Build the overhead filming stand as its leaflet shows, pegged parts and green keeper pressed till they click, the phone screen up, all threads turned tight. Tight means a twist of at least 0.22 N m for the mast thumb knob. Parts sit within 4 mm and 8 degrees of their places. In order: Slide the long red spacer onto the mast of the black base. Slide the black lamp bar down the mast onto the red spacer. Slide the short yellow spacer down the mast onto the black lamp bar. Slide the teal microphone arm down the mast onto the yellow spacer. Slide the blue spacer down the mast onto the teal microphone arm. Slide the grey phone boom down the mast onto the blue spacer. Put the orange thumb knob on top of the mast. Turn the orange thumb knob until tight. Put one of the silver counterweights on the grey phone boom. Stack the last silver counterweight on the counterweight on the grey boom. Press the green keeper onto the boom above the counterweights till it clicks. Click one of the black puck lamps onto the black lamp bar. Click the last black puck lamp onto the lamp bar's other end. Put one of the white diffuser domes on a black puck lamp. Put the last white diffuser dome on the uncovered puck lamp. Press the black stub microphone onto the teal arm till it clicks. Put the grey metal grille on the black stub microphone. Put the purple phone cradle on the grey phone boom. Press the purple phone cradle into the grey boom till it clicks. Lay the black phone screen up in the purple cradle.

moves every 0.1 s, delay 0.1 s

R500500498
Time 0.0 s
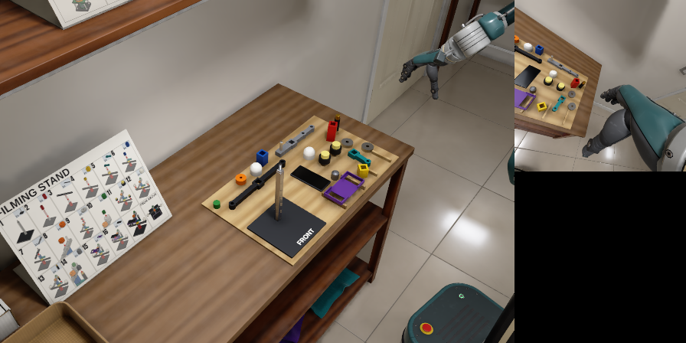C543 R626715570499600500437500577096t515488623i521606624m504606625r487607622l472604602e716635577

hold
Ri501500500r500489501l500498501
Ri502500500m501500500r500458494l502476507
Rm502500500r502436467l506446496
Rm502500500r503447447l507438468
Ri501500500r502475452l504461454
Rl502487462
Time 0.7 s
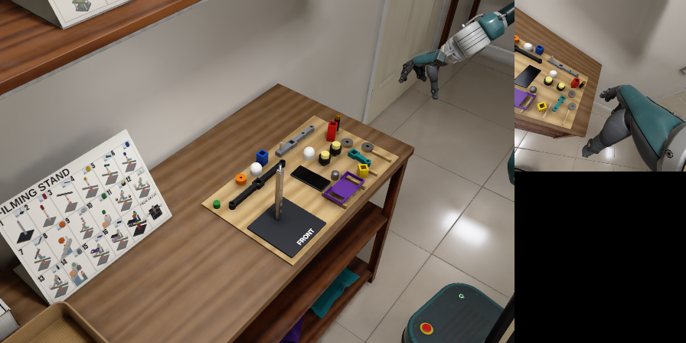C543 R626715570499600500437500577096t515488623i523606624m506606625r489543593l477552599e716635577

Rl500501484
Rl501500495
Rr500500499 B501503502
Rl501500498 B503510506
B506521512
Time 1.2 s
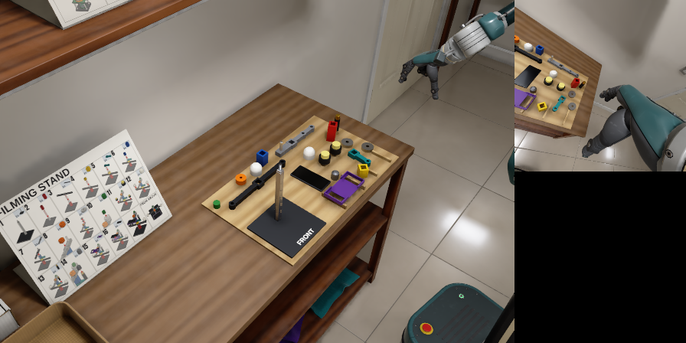C543 R626715570499600500437500577096t515488623i524605624m506606625r490540567l478539561e715635577

Rl500500499 B510531519
B513541525
B515549530
R500499499 B516555533
B517559535
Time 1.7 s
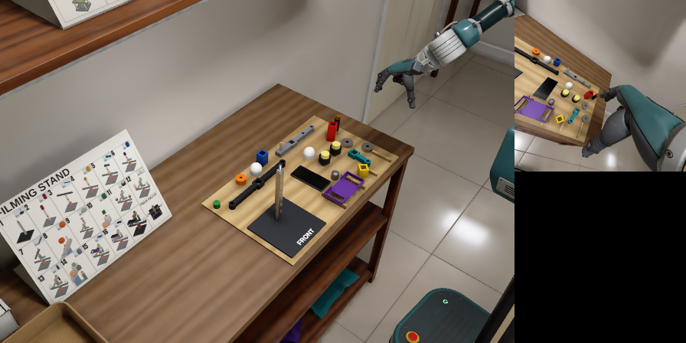C543 R606715559499600500432500573096t515488623i524605624m506606625r490540566l478539560e690636570

B517562537
B518564539
B518563539
B517561537
B516557535
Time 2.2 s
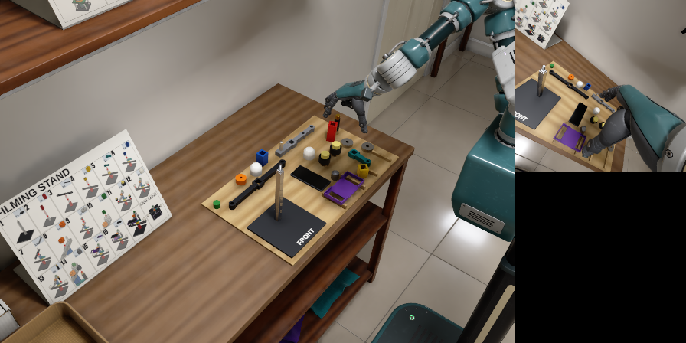C543 R563715525500600500421500562096t515488623i524605624m506606625r490540566l478539560e648635552

B515552532
B514545528
B511538523
B509528517
B506518511
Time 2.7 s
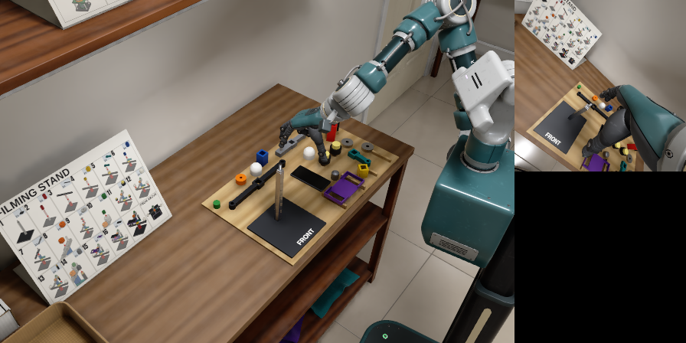C543 R534715496500600500415500552096t515488623i524605624m506606625r490540566l478539560e616635533

B503508505
hold
hold
hold
hold
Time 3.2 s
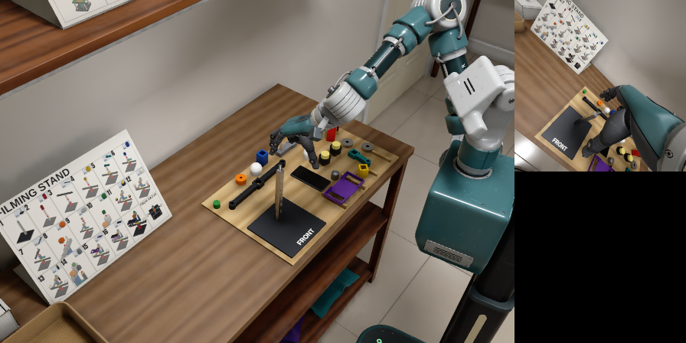C543 R530715491499600500414500550096t515488623i524605624m506606625r490540566l478539560e611635529

hold
hold
hold
hold
R503496504500495500500t500502500i500496501m500498500
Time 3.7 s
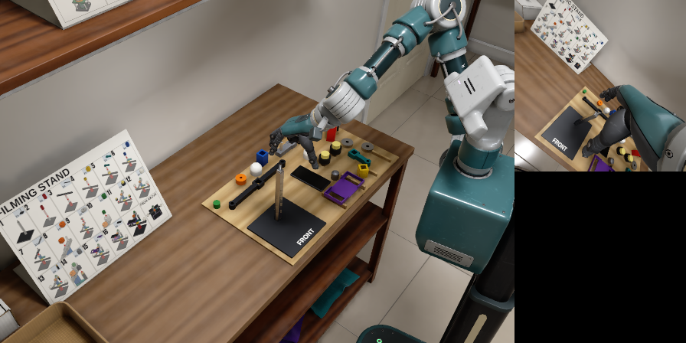C543 R529715491500600499414500550096t515488623i524605624m506606625r490540566l478539560e611635529

R506493511499488501500t500507501i500490501m500493500
R510501523497480501500t500511501i500486501m500488500
R513512531497473501500t500515501i500488500m500488500
R514519536496469501500t500512500i500489500m500488500e534545556
R514520536496467500500t500511500i500489500m500488500e535552551
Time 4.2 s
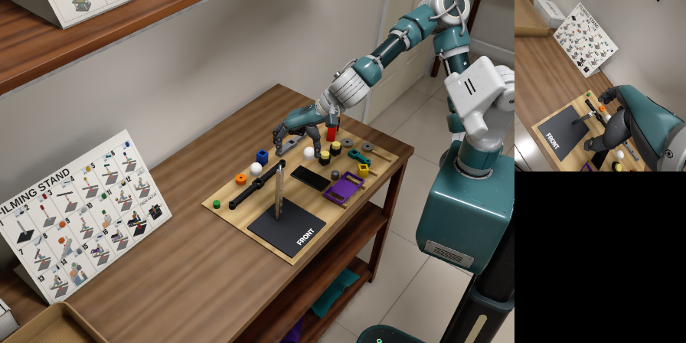C543 R532715498499600497404500530084t515496624i524593626m506597625r490540566l478539560e621645546

R514519534496467500500t500512500i500489500m500488500e530565548
R514518534497467500500t500506500i500496500m500488500e525574542
R514519536497467499500t500505500i500495500m500495500e519568530
R515519537497466498500t500503500m500496500e512551517
R514519536497466498500t500503500e505534509
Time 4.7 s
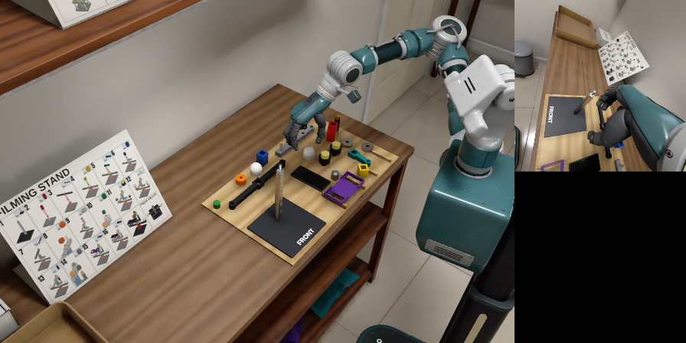C543 R541727520504599489407500464051t515513624i524580626m506579625r490540566l478539560e635678569

R514519534497466499500m500497500
R514519534498466498500t501512499i500493499m500493499r500501498l501500498
R514519535498466497500t500502500i500499500m500499500r500501500l501500500
R513518535498466497500i500501500m500502500
R513519534499467497500r500500501l500500501e473508498
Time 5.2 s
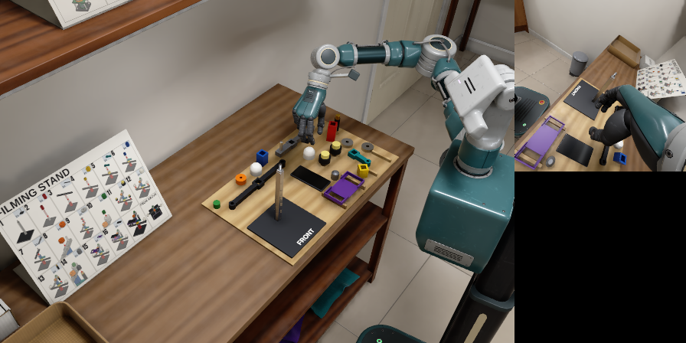C543 R549737541515598490446500416037t516521624i524573625m506573625r490540565l479539559e633692572

R513519534500467496500e471503495
R514519534501466496500t500499500i500501500e469502494
R514518534501466496500e470503493
R514519534502466496500e470505493
R514519534503466496500e475504492
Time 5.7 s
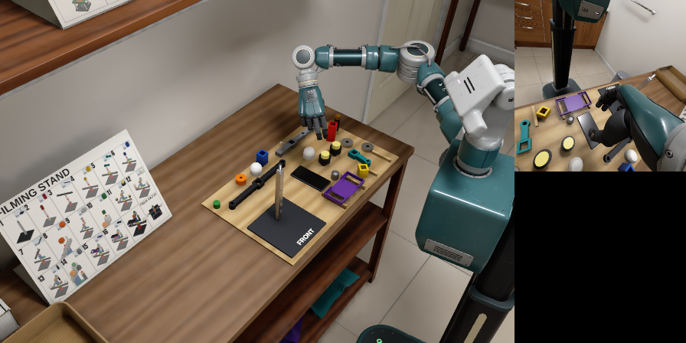C543 R557748561525597500505499400044t515517624i524577625m506577625r490540566l479539560e619695570

R514519534503467496500e476499492
R514518534503467496500e482496492
R515517534504466497500e486496495
R515518535505466497500e493499497
R515518535505466498500e499500500
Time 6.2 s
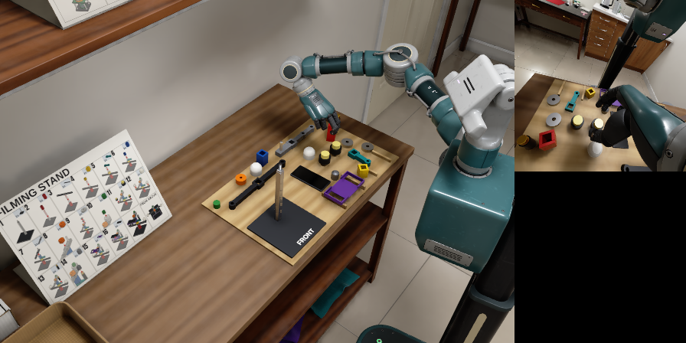C543 R565759580525595518562499421045t515517624i524577625m506577625r490540566l479539560e609696567

R515517533505467498500e505499502
R514515530505470498500
R510511523504477499500
R506506515503485500500
R503502507502492500500
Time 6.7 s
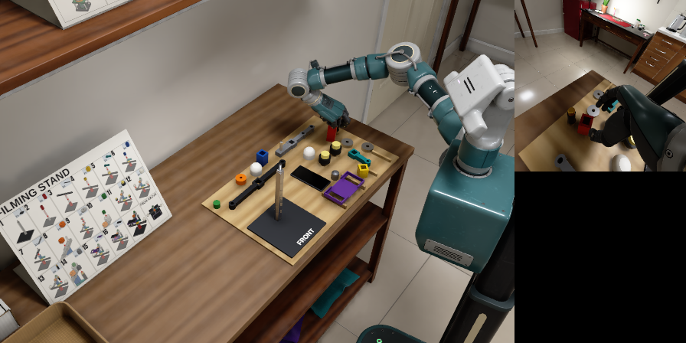C543 R572768598514593535594500465045t515517624i524577625m506577625r490540566l479539560e613695568

R501501502501496500500
R501500500
hold
hold
hold
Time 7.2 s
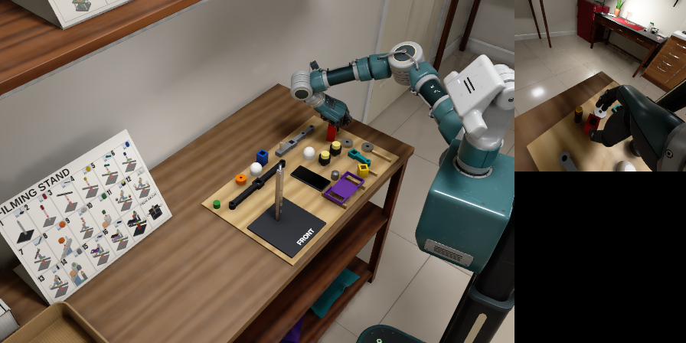C543 R573769601511592537596500472045t515517624i524577625m506577625r490540566l479539560e614695569

hold
hold
hold
R500498498
R501498497
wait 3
R500506502501500500500
R499513504t500503500i500497500m500497500
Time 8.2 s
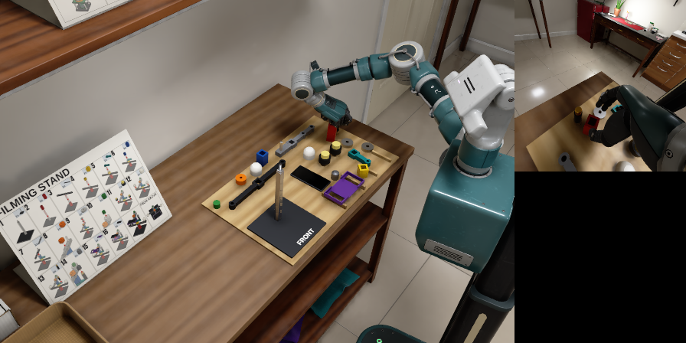C543 R573769600511592537596500472045t515517624i524577625m506577625r490540566l479539560e615695569

R500517503t500509500i500491500m500492500
R500517500t500512500i500488500m500488500
R501510498t500511500i500488500m500488500
Rt500502499i500498499m500499499
Rt501509497i499496498m500498498r500500498l500500498
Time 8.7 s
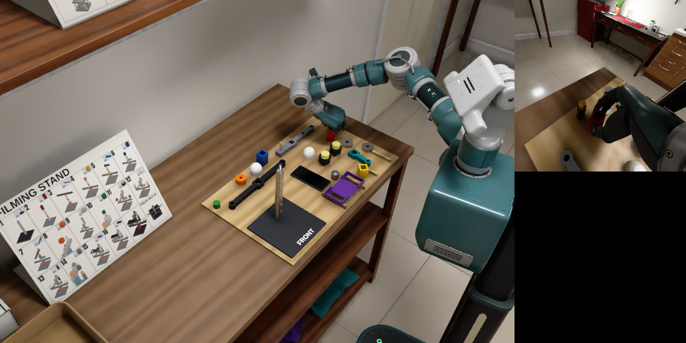C543 R573776602511592538596500472026t515526625i524567626m506567626r490540566l479539560e612699568

R500500499t501518494i499493497m500495496r500500497l501500497
Rt502520494i499491498m500492497
Ri499490497m500491497r500500497l501501497
R500497498r500500497
R499486497i498489497l500500498
